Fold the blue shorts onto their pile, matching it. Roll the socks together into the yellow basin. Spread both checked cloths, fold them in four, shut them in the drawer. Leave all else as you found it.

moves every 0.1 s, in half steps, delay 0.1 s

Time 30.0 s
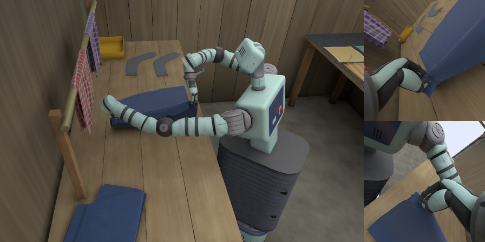C541 R523721546500600500515500401000t515540601i518549605m502545605e558695629 L420750541500600501524501403000t515462601i517449605m502453604e489719497

B533460501
B536456500
B536456500
B534459500
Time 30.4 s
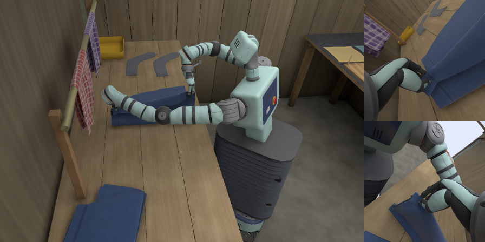C541 R519722571500600500515499401000t515540601i518549605m502545605e555695652 L416750565500600500524500403000t515462601i517449605m502453604e486719520

B529464500
B522472500
B514483500
hold
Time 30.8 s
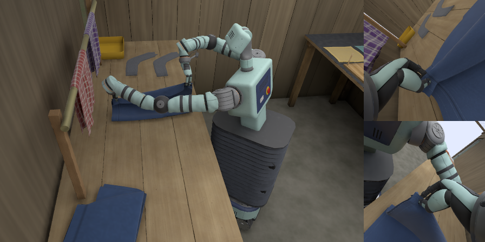C541 R517722589500600499515499401000t515540601i518549605m502545605e553695668 L414750583500600499524500403000t515462601i517449605m502453604e484719536

hold
hold
hold
hold
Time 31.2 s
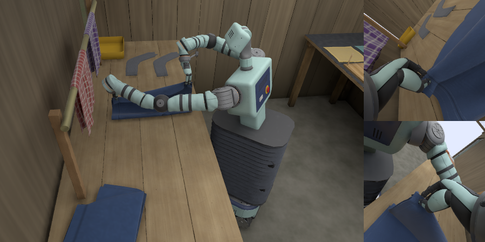C541 R517721589500600500515500401000t515540601i518549605m502545605e553695668 L414750583500600500524500403000t515462601i517449605m502453604e484719536

R503500504
hold
hold
hold
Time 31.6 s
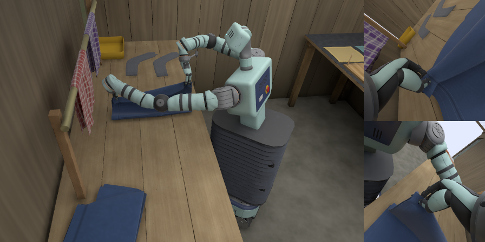C541 R517721589500600500515500401000t515540601i518549605m502545605e553695668 L414750583500600500524500403000t515462601i517449605m502453604e484719536

hold
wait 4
R504500497 L504498497 B501499500
R504500493 L504498493 B502498500
R503498490 L504498489 B503496500
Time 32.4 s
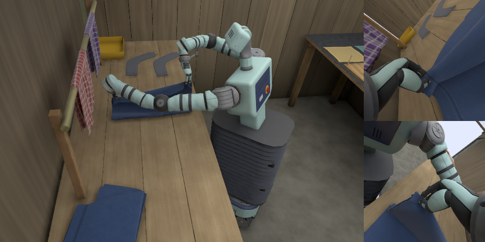C541 R517722589500600500515500401000t515540601i518549605m502545605e552695668 L414750583500600500524500403000t515462601i517449605m502453604e484719536

R505498487 L506500485 B505494500
R508498482 L506500481 B507492500
R507500479 L505498478 B508491500
R506500476 L506498476 B508490500
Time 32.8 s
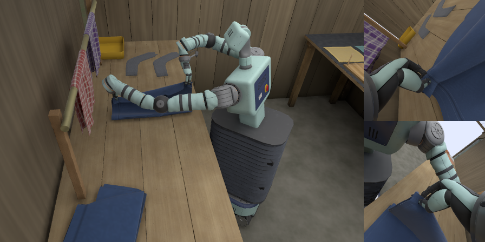C541 R516722589500600500515500401000t515540601i518549605m502545605e550695670 L413750583500600500524500403000t515462601i517449605m502453604e483721536

R507498472 L508498473 B509489500
R508498470 L508498470 B509489500
R507500472 L507498472 B510489500
R507500472 L508500470 B510488500
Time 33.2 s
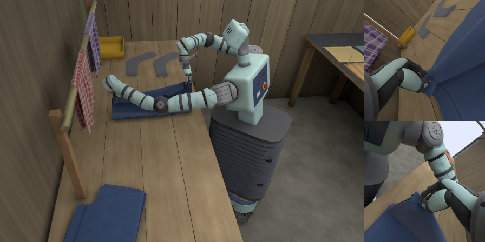C541 R516722589500600500515500401000t515540601i518549605m502545605e547694672 L414750583500600500524500403000t515462601i517449605m502453604e483723537

R506498473 L507498472 B509489500
R509498475 L507498474 B508490500
R509498475 L506496476 B508491500
R507500479 L505500478 B507492500
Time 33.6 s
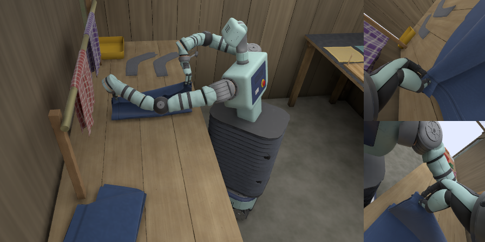C541 R516721589500600500515500401000t515540601i518549605m502545605e545693673 L413750583500600500524500403000t515462601i517449605m502453604e483724538

R504500484 L504500484 B506493500
R504500489 L504498489 B504495500
R504498493 L504498493 B502497500
L505498496
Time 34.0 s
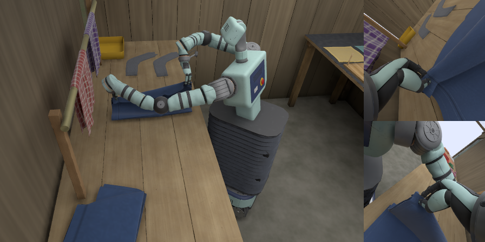C541 R516722589500600500515500401000t515540601i518549605m502545605e544693674 L413750584500600500524500403000t515462601i517449605m502453604e483725539

hold
hold
hold
hold
hold
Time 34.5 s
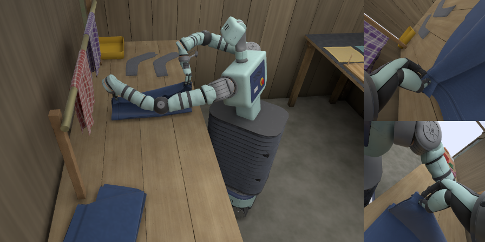C541 R516721589500600500515500401000t515540601i518549605m502545605e544693674 L414750583500600500524500403000t515462601i517449605m502453604e483725539

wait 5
R500500512 L504500502
R500502525 L503502504
R499504538 L501506507
R497506546 L501508510
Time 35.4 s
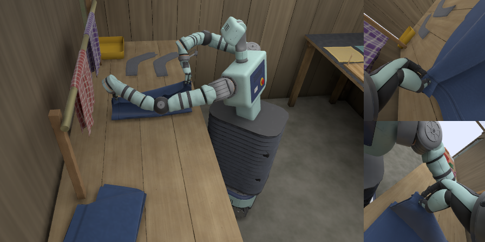C541 R516722594500600500515500401000t515540601i518549605m502545605e545694678 L413751584500600500524500403000t515462601i517449605m502453604e483725540

R496510548 L501508510
R497512546 L500508509
R497514546 L501508507
R496514544 L502508508
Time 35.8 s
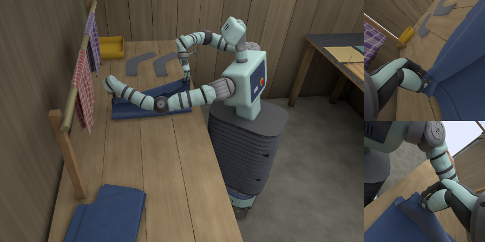C541 R514725604500600499515499401000t515540601i518549605m502545605e548697686 L413753586500600500524500403000t515462601i517449605m502453604e483726541

R497516542 L502508508
R498516540 L501508507
R498518537 L502508505
R499520536 L502508505
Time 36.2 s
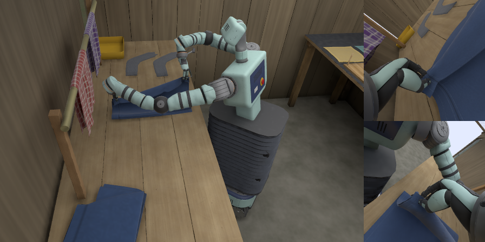C541 R513729613500600499515499401000t515540601i518549605m502545605e551701691 L413755587500600500524500403000t515462601i517449605m502454604e483727542

R499520534 L502508505
R499520531 L502508505500502500500
R498522529 L503508504
R499524527 L503508504
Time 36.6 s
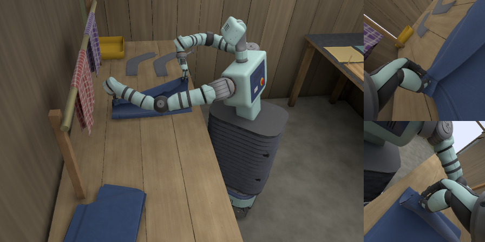C541 R512734620500600499515499401000t515540601i518549605m502545605e553705696 L413758588500600500523500403000t515462601i517449605m502454604e483727544

R500526525 L503508504
R500528525 L502508501
R500532525 L502508501
R501534523 L503508504t502474484
